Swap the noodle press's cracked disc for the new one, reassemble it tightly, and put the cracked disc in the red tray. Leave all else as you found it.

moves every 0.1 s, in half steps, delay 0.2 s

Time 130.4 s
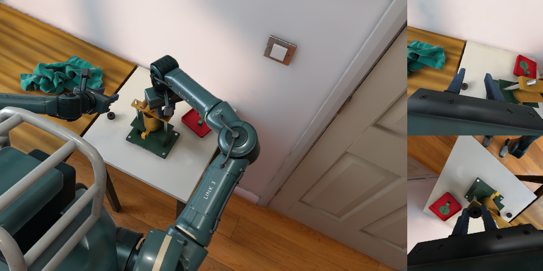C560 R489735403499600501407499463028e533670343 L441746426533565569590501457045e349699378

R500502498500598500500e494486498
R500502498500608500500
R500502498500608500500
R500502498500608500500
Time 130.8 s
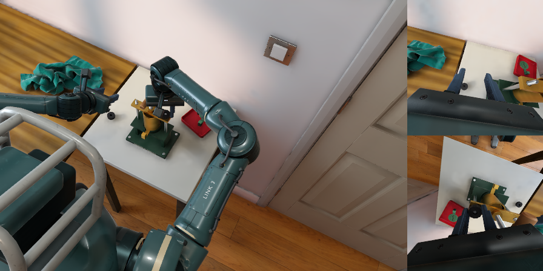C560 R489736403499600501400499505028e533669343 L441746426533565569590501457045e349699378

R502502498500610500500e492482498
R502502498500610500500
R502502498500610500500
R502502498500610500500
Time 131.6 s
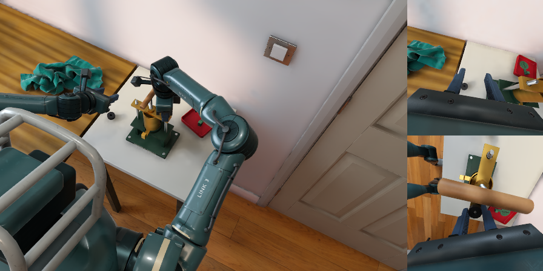C560 R489736403499600501511499599028e529662342 L441746426533565569590501457045e349699378

R504504496500610500500
R504504496500610498500
R504504496498610498500e494494500
R504504496498610500500
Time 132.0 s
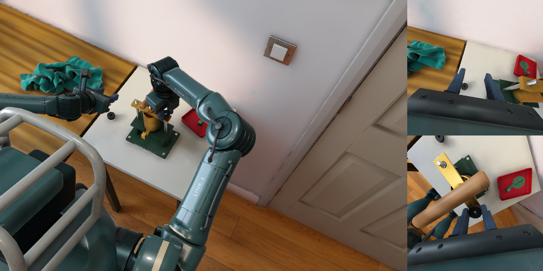C560 R489736403498600501580501561028e527658342 L441746427533565569590501457045e349699378

R504504496498608500500e502502500
R504504496498608500500
R504504496498610500500e502504500
R504504496498610500500
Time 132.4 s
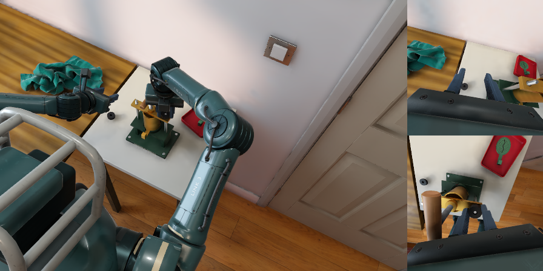C560 R489736403498600502599502484028e526657341 L441746427533565569590501457045e349699378

R504504496498610500500e504506502
R504504496498608500500
R504504496498608500500e504504500
R504504496498610500500
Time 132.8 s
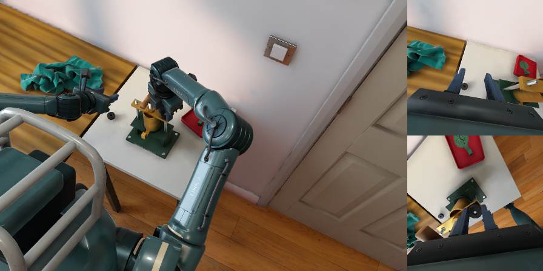C560 R489736403499600502555502417028e525657341 L441746427533565569590501457045e349699378

R504504496498610500500
R504504496500610500500
R504504496500586500500
R504504498498542500500
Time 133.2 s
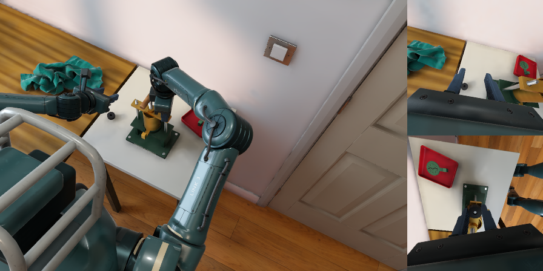C560 R489736403499600501478501403028e524655341 L441746427533565569590501457045e349699378

hold
hold
R504504496498502498510 L498516502488498506500
R504504496500496500500 L496532502476498511500
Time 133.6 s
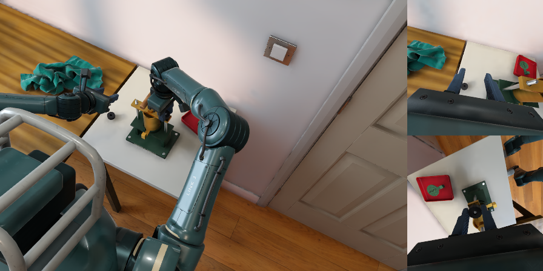C560 R489736403498600501443500418028e522653341 L441746426533565569590501457045e349699378

R502502498500458500500 L496540504470498513500
R500498500500418500500 L496542502468498513500e524492513
R500500502498400500500 L494544502468498513500e530490515
R500500502500396500500 L494544502468498515500
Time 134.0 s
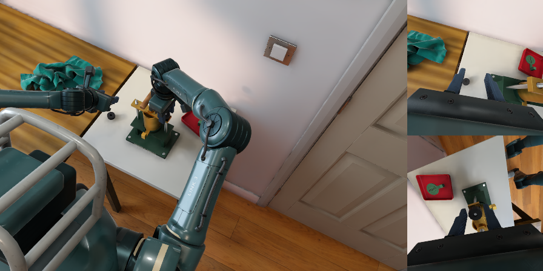C560 R489736403499600501453501412038e523654341 L440751427527576559591500458045e352698380

R498500500500394500500 L492542502468498515500
R498500500500394500500 L492540502468498513500
R498500500500394500500 L494540500468498513500
R500500500500396500500 L494540500468498515500
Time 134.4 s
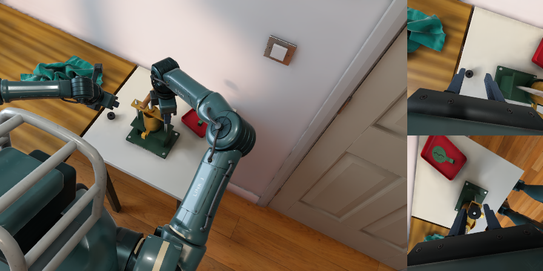C560 R489736403499600501529501404038e527659342 L438761428517590539591500459045e358697383

R500500500500396500500 L494540500468498513500
R500500500500394500500 L494538502470498513500
R500500500500394500500 L494534502472498513500
R498500500500396500500e506510500 L496528500476490509500
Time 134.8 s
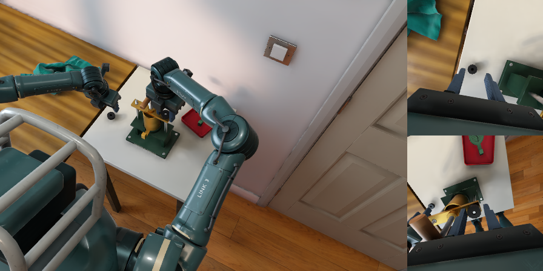C560 R489736403499600501588501453038e530663342 L437770428507598516592500461045e367700386

R500500500500396500500 L498516500486452504500
R498498500500394500500 L498504500496412502500
R500500500500394500500 L500500500500394500500
R500500500500396500500 L500500500500390500500
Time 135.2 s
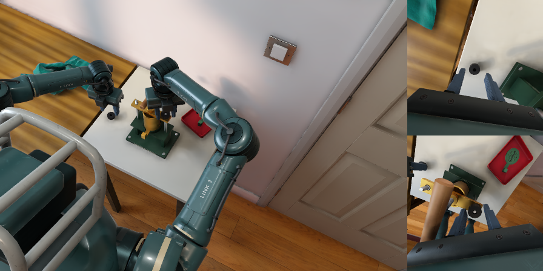C560 R489736403499600501595501530038e532666342 L436775428500600499597500476045e376703387

R498500500500396500500 L500500500500390500500
R500500500500394500500e504508500 L500500500500390500500
R500500500500394500500 L500500500500390502500
R500500500500396500500 L500500500500390502500e504496502
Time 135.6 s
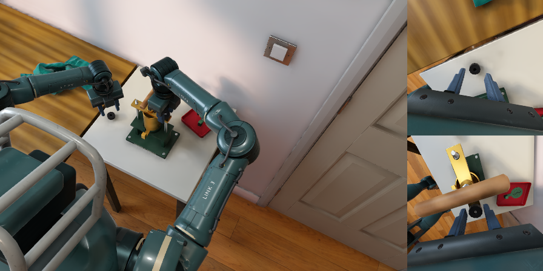C560 R489736403499600501545499589038e533670343 L436775428500600500584500555045e375704387

R500500500500396500500 L500500500500390500500
R500500500500394500500 L500498500500398500500
R498500500500394500500 L500500500500436500500
R498500500500396500500e500506502 L500500500500476500500
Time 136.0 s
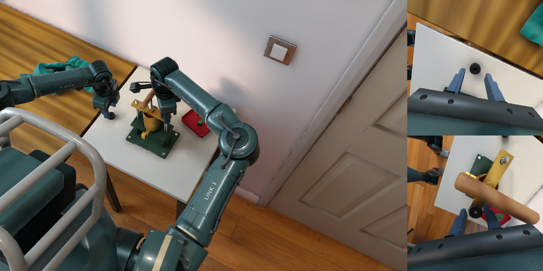C560 R489736403499600501468499595038e534672343 L436775428500600500516500599045e375704387

R500500500500396500500
R500498500500394500500 L500500500
R500500500500394498500
R500500500500402498462
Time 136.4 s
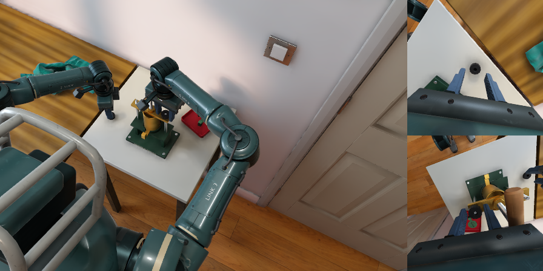C560 R489736403499600501410498543038e535674343 L436775428500600500486500599045e375704387

R500500500500434500500
R500500500500478500500
R498500500500534500500
R498500500500582500500e496488500
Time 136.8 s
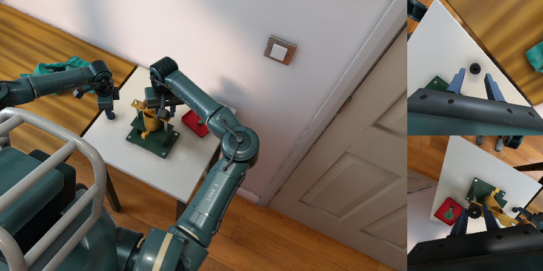C560 R489736403499600501403499478029e535676343 L436775428500600500487500599045e375704387

R498500500500602502500
R498500500500606500500
R500500500500606500500
R500500500500606502500e498488498
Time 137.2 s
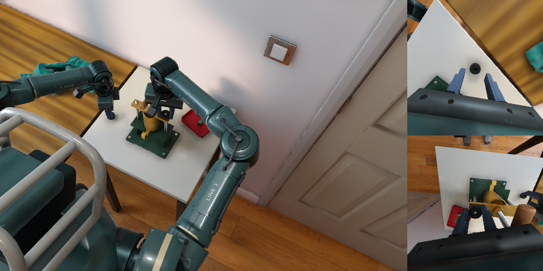C560 R489736403499600501403499525028e535675343 L436775428500600500487500599045e375704387

R500502500500606500500
R502502500500606500500
R502502500500606502500
R502502498500606500500
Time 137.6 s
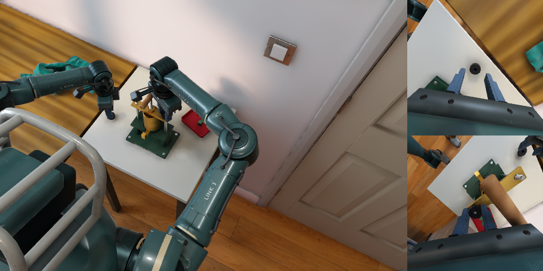C560 R489736403499600501451499587028e534672343 L436776428500600500487500599045e375705387

R502502498500606500500e498482496
R502502498500606500500
R504502496500606500500
R504502496500606500500
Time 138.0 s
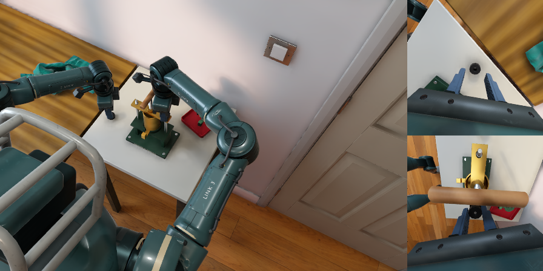C560 R489736403499600501528500596028e533670343 L436775428500600500487500599045e375705387

R502502496500606500500
R502502496500606500500
R502502494500604500500
R502502494500606500500e494480496
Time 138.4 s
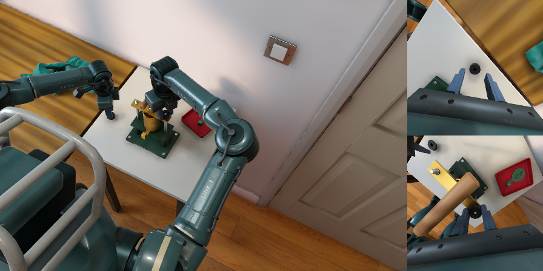C560 R489736404499600501589501546028e532667343 L436776428500600500487500599045e375705387

R502502494498606500500
R502502494498606500500
R502502494498606500500
R502502494498606500500
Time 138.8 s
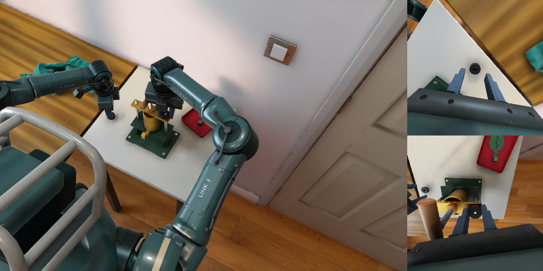C560 R489736404499600502595501469028e530664342 L436776428500600500487500599045e375705387

R502502494500606500500e490480496
R500502494500606502500
R500502496500604502500
R502502496500604500500
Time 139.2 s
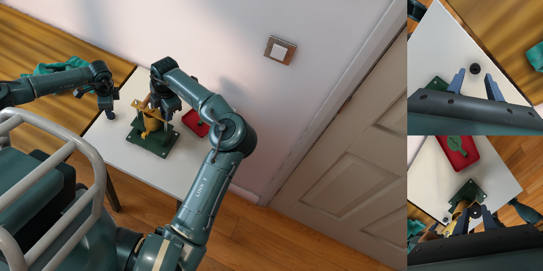C560 R489736403499600501544502410028e528660342 L436776428500600500487500599045e375705387

R502502496500606500500e482476496
R502502496500600500500
R502502498500562500500
hold
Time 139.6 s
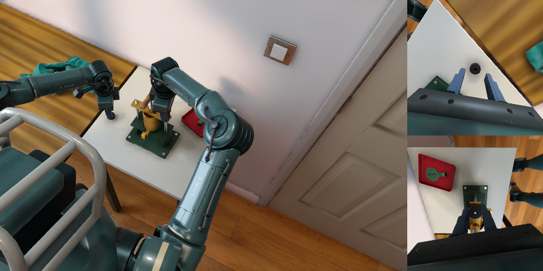C560 R489736403499600501467501406028e525656341 L436775428500600500487500599045e375705387

hold
R502502498500500500500
hold
hold
R502502498500500500510 L500512500500492500500
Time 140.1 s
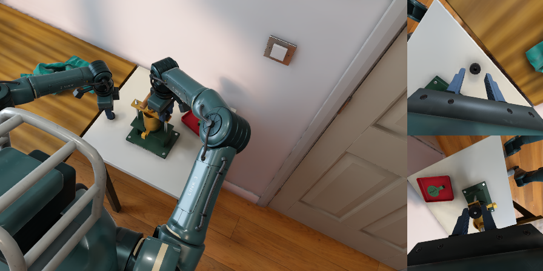C560 R489736403499600501442500419028e523654341 L436775428500600500487500599045e375705387

R502502498500494500500 L500526500500484500500
R502502498500458500500 L500532498500486500500
R500500500500416500500 L500528498500492498500
R498500500498398500500 L500526500
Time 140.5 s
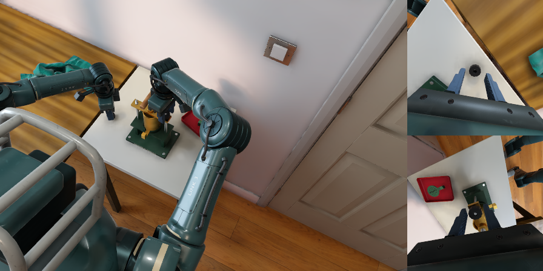C560 R489736403499600501446501416038e523654341 L436779428500600500480500598045e376706386

R498500500498394500500 L498522502500498500460
R500500502500394500500 L500512500500498502460
R500500502500396502500 L500504500502500500460
R498500500500394502500
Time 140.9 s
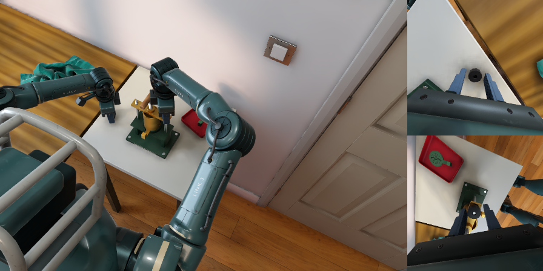C560 R489736403499600501520501402038e527658342 L436784428500600500477500597037e377709386

R500500500500394500500e510512500 L498500500500500500500
R500500500502394500500
R498500500500394500500
R498500500500394500500 L502492500
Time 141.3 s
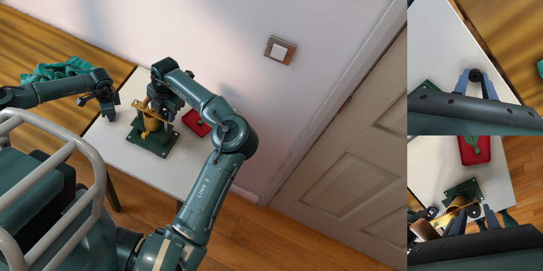C560 R489736403499600501584501445038e530662342 L436784428500600500477500597028e377709386

R500500500500396500500 L500484500
R500500500500396500500 L500476500
R500500500500394500500e504510500 L500474500
R500500500500394500500 L500474500
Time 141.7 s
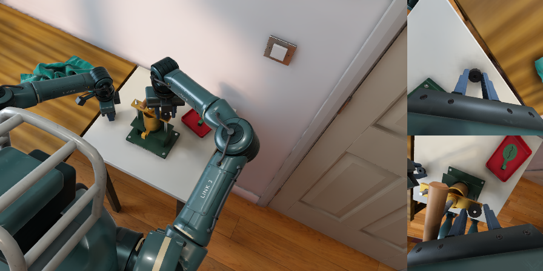C560 R489736403499600501598501522038e532666342 L436782428500600500477500597028e376708386

R500500500500394500500 L500478500
R498500500500394500500 L500486500
R500500500500394500500 L500496500
R500500500500394500500
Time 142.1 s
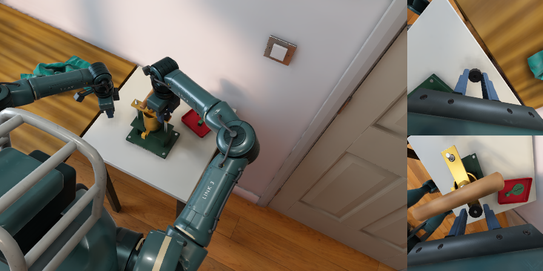C560 R489736403499600501552500585038e533669343 L436777428500600501477500597028e375706386

R500502500500396500500e502504500
R500500500500396500500
R498498500500394500500
R500500500500394500500
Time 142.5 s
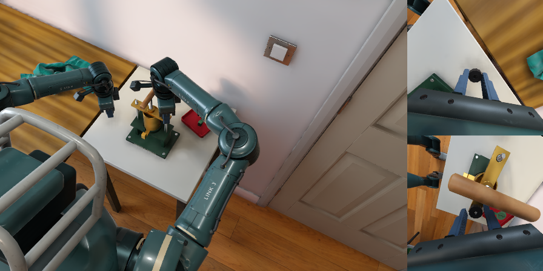C560 R489737403499600501476499597038e534672343 L436777428500600500477500597028e375705386

R500500500500394500500
R500502500500394500500
R498500500500394500500
R500500500500394500500
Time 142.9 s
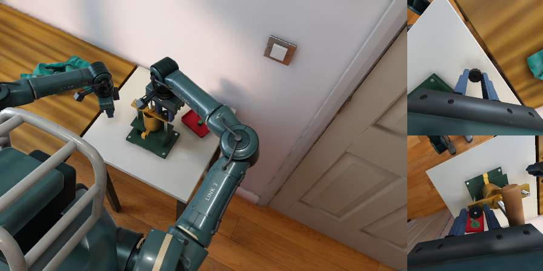C560 R489736403499600501413498550038e534674343 L436777428500600500477500597028e375706386

R500500500500402500462e500502500
R500500500500434500500
R500500500500478500500
R498500500500534500500
